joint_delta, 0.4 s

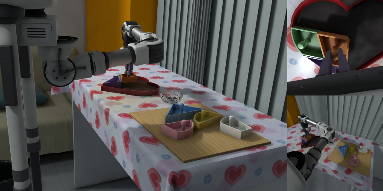R joints -7 98 -83 91 -82 96 -107, 567 439 74, -1 0 -100, 43 -90 -1, 14. Torso joints 618. Base. Camera 284 -1081 456, 22 92 -31, 97 -22 4

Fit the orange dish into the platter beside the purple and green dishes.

R500493493504493493502493
